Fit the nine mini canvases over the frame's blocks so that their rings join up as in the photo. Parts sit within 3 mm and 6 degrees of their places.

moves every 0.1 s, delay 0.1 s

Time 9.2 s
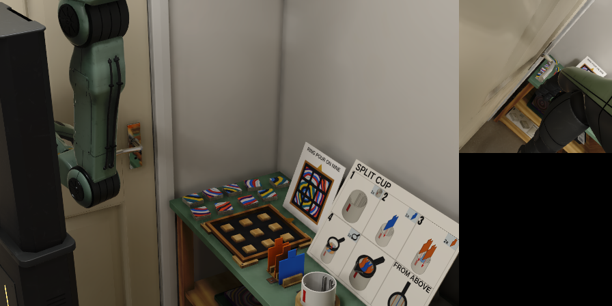C526 R389725698500600500580500560115t519487648i527625649m505626650r484626645e426696619

hold
Rm500498500
Ri497500500m500477498r500488501
Ri495500500m501448482r500451492
Ri493500499m502436455r502430465
Rm502455450r503442438
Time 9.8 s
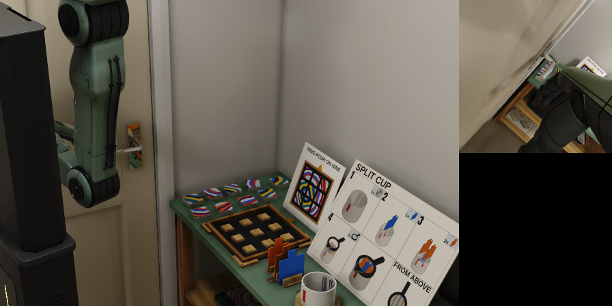C526 R389725698500600500580500560098t519487648i523624649m506584639r483590642e426696619

Rm502481465r503474446
Rm501496487r501495471
Rm500499493
Ri500501500m500500495
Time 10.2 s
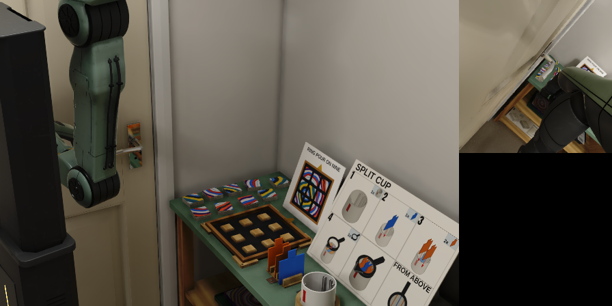C526 R389725698500600500580500560081t520487647i520621650m508553595r486548581e426696619

R507500496501500499500t500503501i500497500m500500496
R518499490502500497500t500507501i500493500
R533499489503500496500t500510501i500491500
R548498494504500495500t500511500i500491500
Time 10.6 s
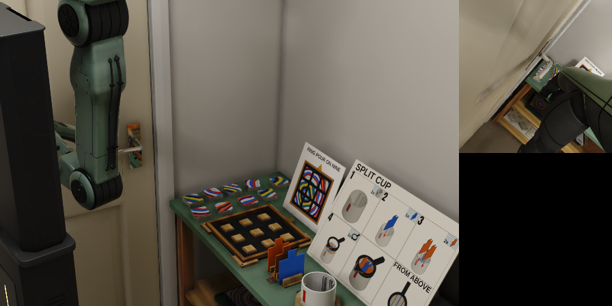C526 R395725696503600502580496561072t520492649i520615650m508553590r487548580e432696614

R556498502503499496500t500510500i500490500
R558499509502499497500t500510500i500490500
R552500513502496498500t500510500i500490500
R542500513501491499500t500511500i500495500
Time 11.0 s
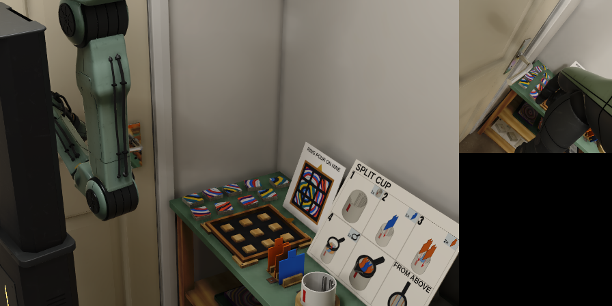C526 R420724697507600506578491562053t520506649i520602650m508553590r487548580e440696602

R536500513501489499500t500509500i500495500
R534500513501488499500t500503500i500495500m500500499r500500499
R530501513500486500500t500512499i501483498m500500496r500500497
R527501513500484500500t500501500i499500500m500499500r500501500
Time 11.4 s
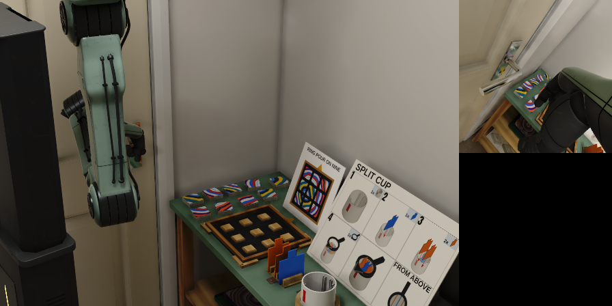C526 R435725703506600506566491575040t520515649i520595650m508553589r487548580e439695595

R526501513500483500500t499500500m500500501r500500501
R526501513500484500500t500496500
R526501514501484500500i500502500
R526501515500483501500
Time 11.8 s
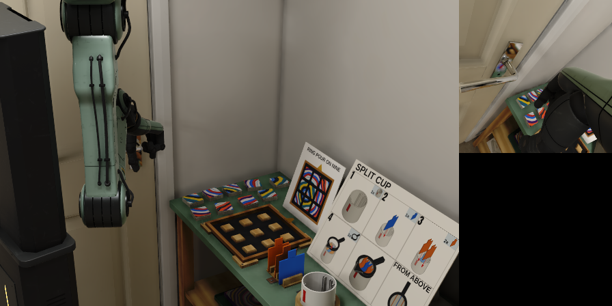C526 R447725709503600506545493589038t519517649i519596650m508553589r487548580e434695594

R527502515500483500500
R528502516500483500500
R529503516499482500500
R532503518499480500500
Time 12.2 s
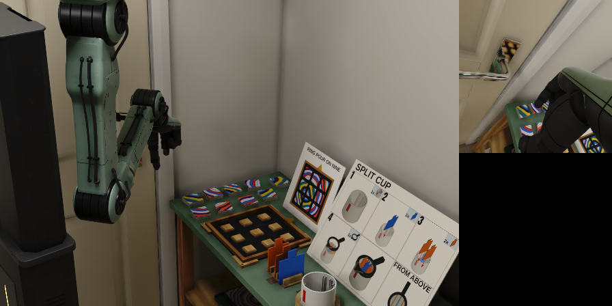C526 R459726715501600505519495598038t520517648i519595650m508553589r487548580e433696605

R535503519499479500500
R536503520499477500500
R535504520498473499500
R532504518498473499500
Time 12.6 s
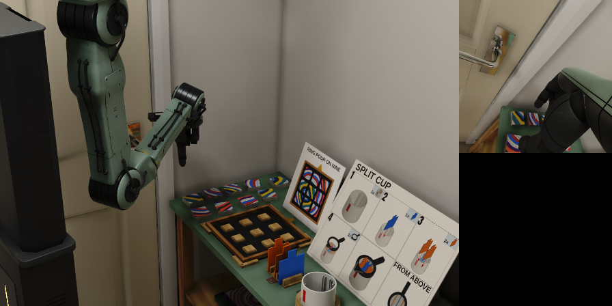C526 R474728724499600503484497599038t520517648i519595650m508553589r487548580e444695625

R520501512498480499500
R508500505498489499500
R502499501499495499500
R500499499
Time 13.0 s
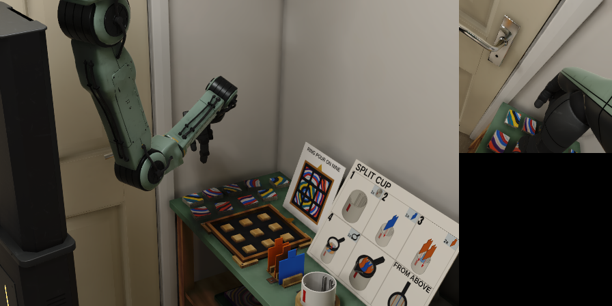C526 R482729728500600500458500591039t520517648i519595650m508553589r487548580e452692634

hold
hold
R500501500
R500504500e500504500
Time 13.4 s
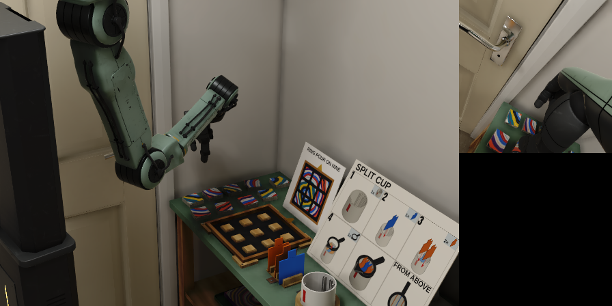C526 R482729728500600500458500591039t520517648i519595650m508553589r487548580e452692634

R499510500e500510500
R499516500e500517500
R500521500e500520500
R501525500e500521499
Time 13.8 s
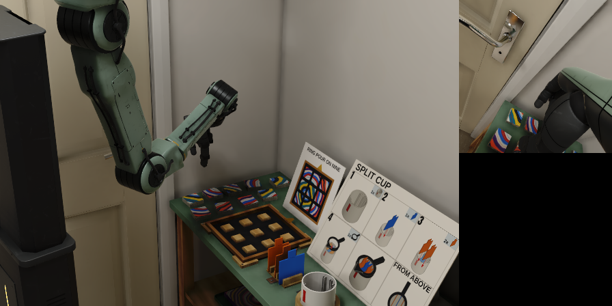C526 R482734728500600500458500591039t520517648i519595650m508553589r487548580e452699634

R500524500e500521499
R500522500e500521499
R500521500e500520500
R500520500e500520500
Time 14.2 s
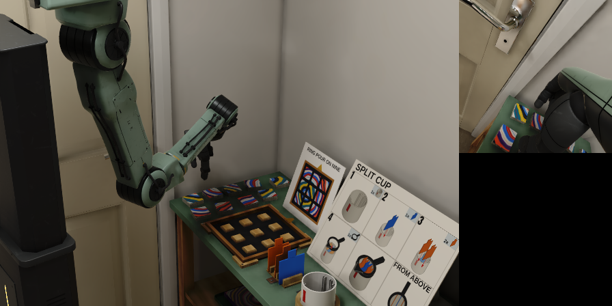C526 R482745728500600500458500591039t520517648i519595650m508553589r487548580e452708634

R500520500e500520500
R500519500e500520500
R500519500e500520500
R500520500e500520500
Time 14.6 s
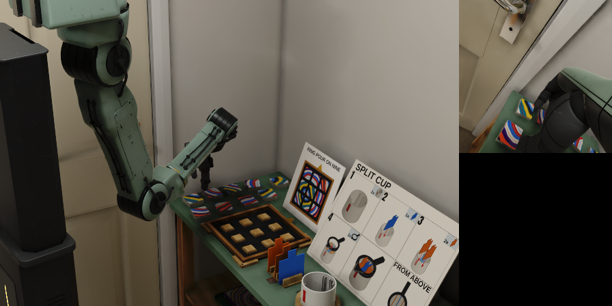C526 R482754728500600500458500591039t520517648i519595650m508553589r487548580e451717634

R500520500e500520500
R500519500e500520500
R500519500e500520500
R500520499e500520500
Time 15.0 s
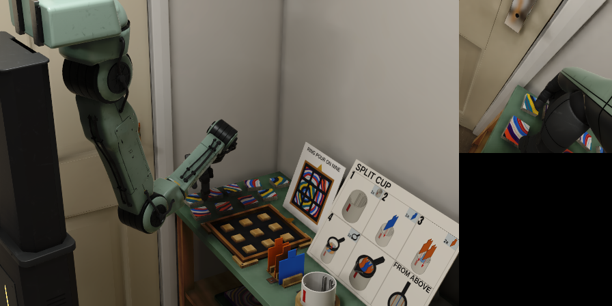C526 R482763728500600500458500591039t520517648i519595650m508553589r487548580e451726634

R500518499e500520500
R500513500e501520501
R500507500e501512501
hold
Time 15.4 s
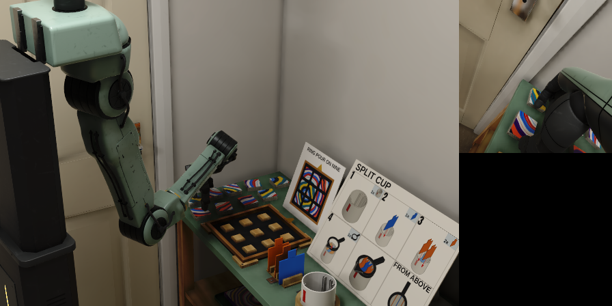C526 R482770728500600500458500591039t520517648i519595650m508553589r487548580e452734634

hold
hold
hold
R501506502
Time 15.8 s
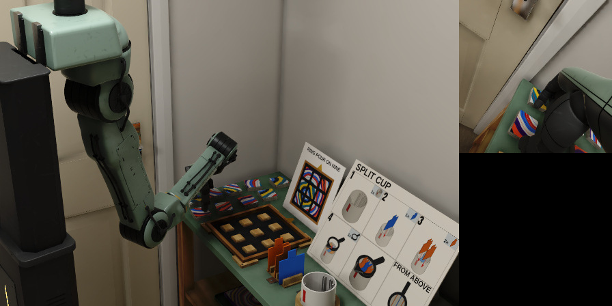C526 R482770728500600500458500591039t520517648i519595650m508553589r487548580e452734634

R502513503500501500500
R502516502
R501517501
R500514500
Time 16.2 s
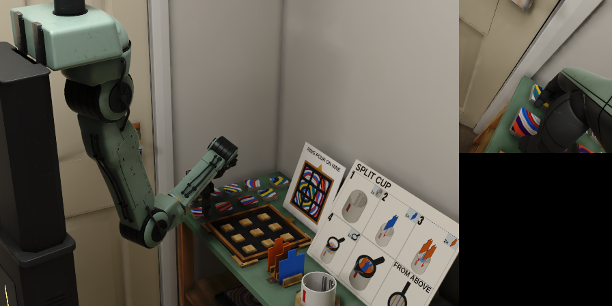C526 R483776729500600500459500591039t520517648i519595650m508553589r487548580e452734634

R500509499500500500500
hold
R500501500
hold
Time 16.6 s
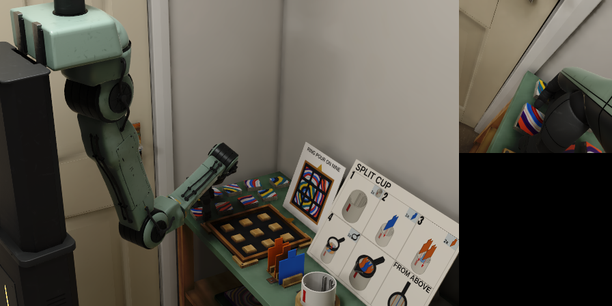C526 R483779729500600500459500591039t520517648i519595650m508553589r487548580e451734634

hold
Rt500502500i500498500
Rt500506500i500495500
Rt500509500i500491500
Rt500511500i501490500
Rt500510500i501489500
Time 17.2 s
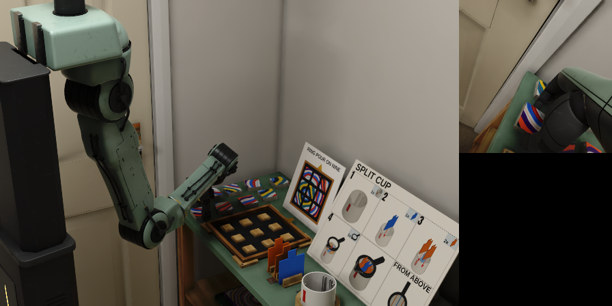C526 R483779729500600500459500591028t520523649i520589650m508553589r487548580e451734634

Rt500500499i500497500
Rt501504499i501493498m500500497r500500497
Rt501508498i501490497m500500496r500500496
R500500500t501510499i501491498
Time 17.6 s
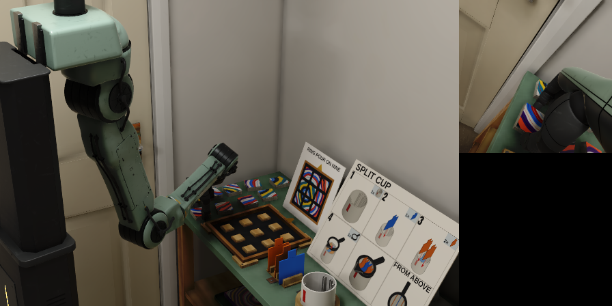C526 R483779729500600500459500591029t520522648i520587650m508553587r487548577e451734634

R500496500t501512499i501491499m500500496r500500496
R500491499m500500496
R501486498t501510499m500500496r500500497
R504484495i501489498m500500496r500501497
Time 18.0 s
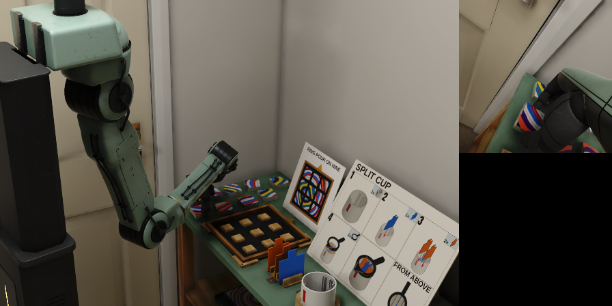C526 R483775728500600500459500591027t520524649i520588650m508553582r487548573e451734634

R511484486500499500500
R518486474m500500497r500501497
R525490464499498500500t500510498m500500497r500501497
R531494458499498500500
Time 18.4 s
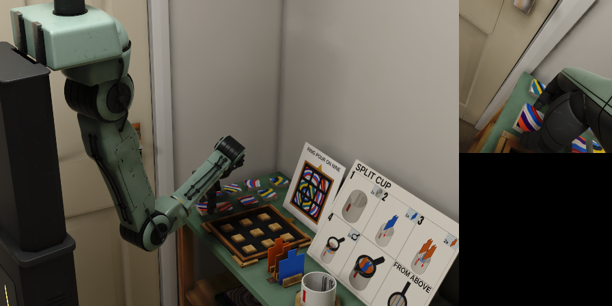C526 R490769718500600500457500590028t520523649i519588650m508553578r487550569e453734630

R533497455500498500500m500501498r500501498
R533499455499497500500
R532501455499497500500
R532503455499498500500
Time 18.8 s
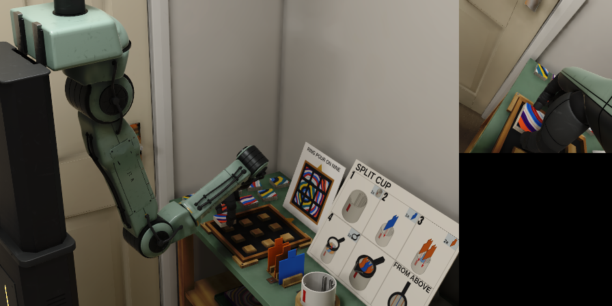C526 R505768698500600501454499589028t520524649i520587650m508554576r487551568e456735625

R531505457499498500500
R529506461498498500500
R521505472
R513503483499499500500
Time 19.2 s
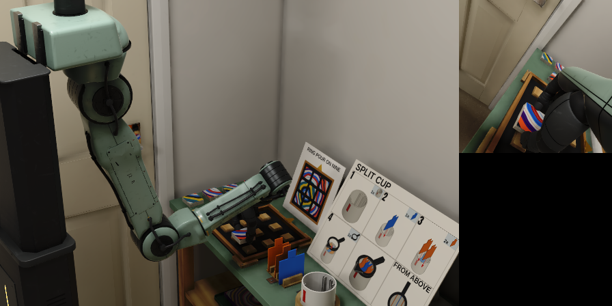C526 R517771681500600501452499588028t520524648i520587650m508554576r487551568e460734622

R506501492
hold
hold
hold
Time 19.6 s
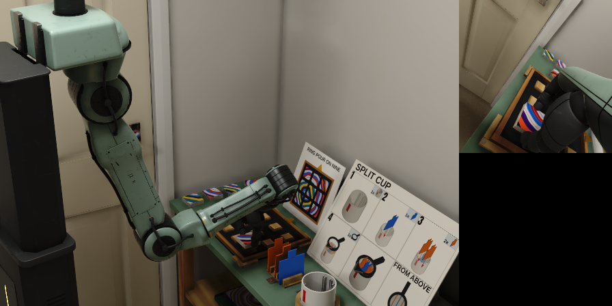C526 R518771679500600500451500587027t520524648i520587650m508554576r487551568e461734622

R501503500
R503507500500500501500
R502509500
R501509501
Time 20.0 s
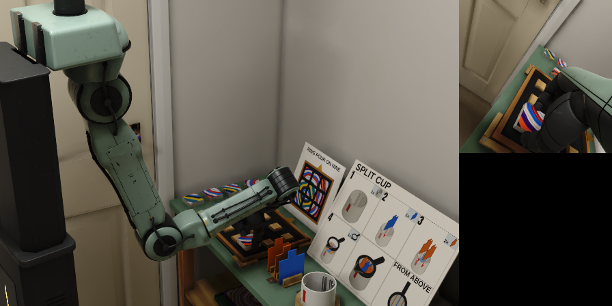C526 R519773679499600500451500587027t520524648i520587650m508554576r487551568e462734622

R500507501
R500504500
R500502499
hold
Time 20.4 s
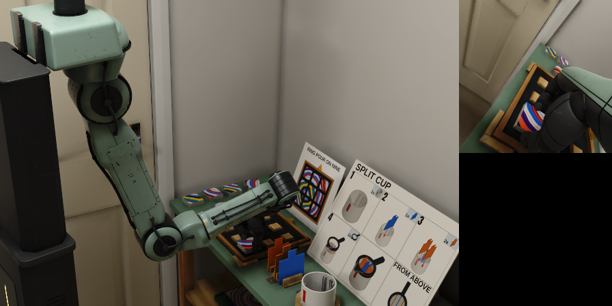C526 R519776679499600500451500587027t520524648i520586650m508554576r487551568e462734622

R500500500
R500500500501500500500
hold
hold
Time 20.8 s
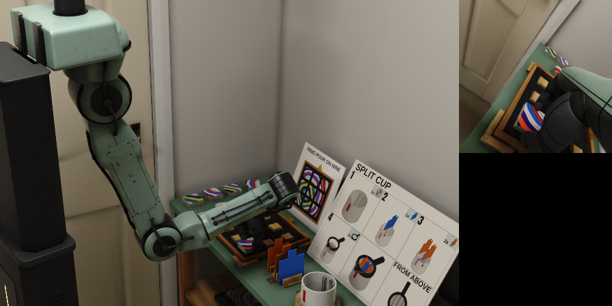C526 R519776679499600501451499587026t520525648i520586649m508554576r487551568e461734622

Rt501507499i501494499r500501500
R500501501t500502500i500498500
Rt500499500i500501500r500499500
R500500500r500499500
Rt500499500i500501500
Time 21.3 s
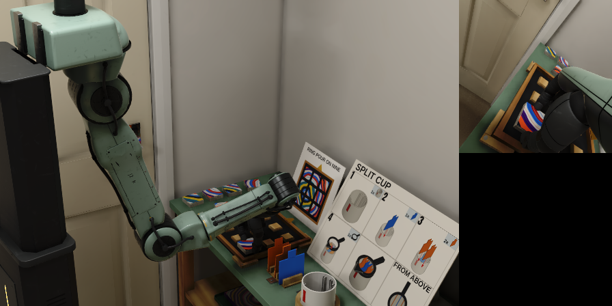C526 R519776680499600501451499587029t520524648i519589650m508554576r487550568e461734622

Rt500498500
R500499500t500496500i500502500
R500498500t500492500i500507500m500499504r500499503
R500496499t500491500i500508500m500500507r500499506
R500495500t500491500i500505500m500500507r500500508
R499493502t500495500i500501500m500500507r500499507
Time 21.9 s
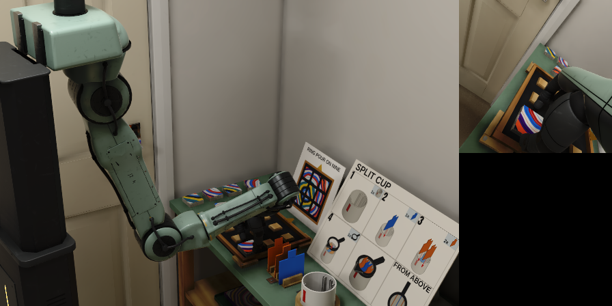C526 R519775680499600501451499587039t520517648i519596650m508553581r487549572e461734622

R498490507500499500500t500501500m500499506r500499506
R493490520500497499500m500499505
R488491534501496497500
R484493547502494497500r500500501
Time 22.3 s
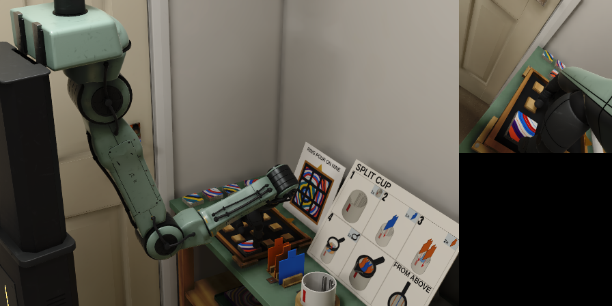C526 R517771686500600501449499586039t520516648i519596650m508552589r487548579e462733625

R480495556503492497500
R479497559503492496500
R479498560503492496500
R478499560504491496500
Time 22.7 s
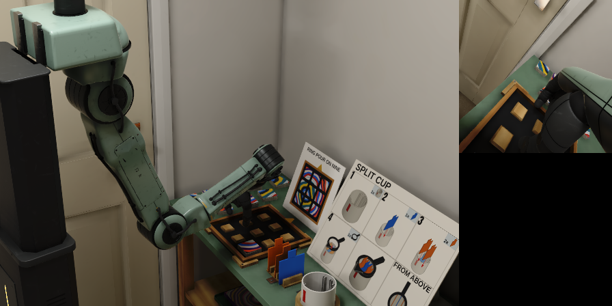C526 R509769711506600504439500579039t520516648i519596650m508552589r487548580e464730636

R479500559504491496500
R479502559504492497500
R479504559505492497500
R480505557505492497500
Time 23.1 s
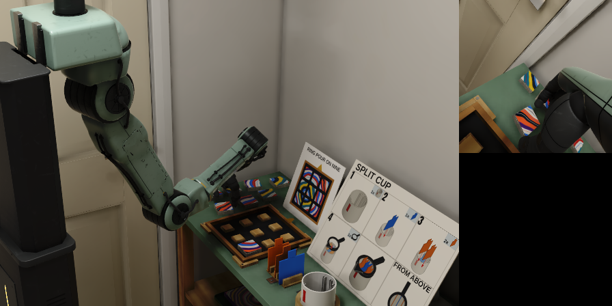C526 R499769738510599509429501570039t520516648i519596650m508552589r487548580e466725650

R482504551504493497500
R487503537504495498500
R493502522503497499500
R498501509502499499500
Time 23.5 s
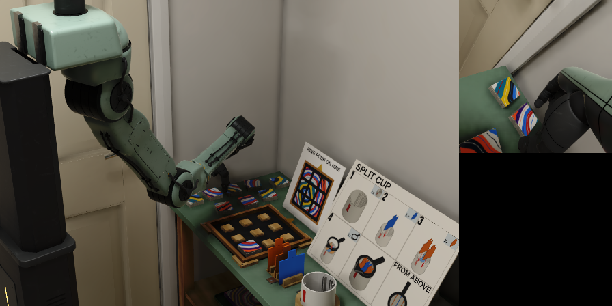C526 R492771758512598515423500563039t520516648i519596650m508552589r487548580e467718661

R500500502
hold
hold
R498506499500504500500
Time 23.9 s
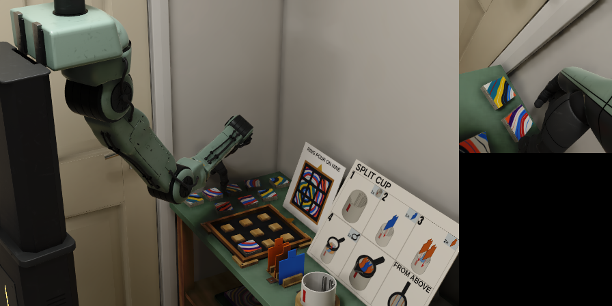C526 R492771759513598516422500563039t520516648i519596650m508552589r487548580e466718661

R496512498500508500500
R497515498500506500500
R499514499500503500500
R500512499
